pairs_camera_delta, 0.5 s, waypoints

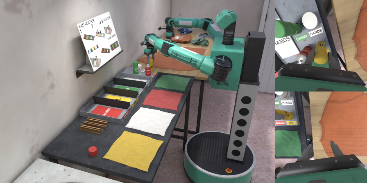R 285 -424 2258, 3 88 47, 19 -47 86, 63. L 114 -265 2177, 4 88 47, 78 -32 54, 44. Base. Camera 922, -3 -88 -47

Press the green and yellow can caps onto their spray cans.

R: position x=+0 y=+0 z=+0 | L: position x=+0 y=+4 z=+2 rotation rx=+0.1 ry=+0.0 rz=+0.0 grip=-3 | base forward=+0 left=+0 turn_left=+0.0
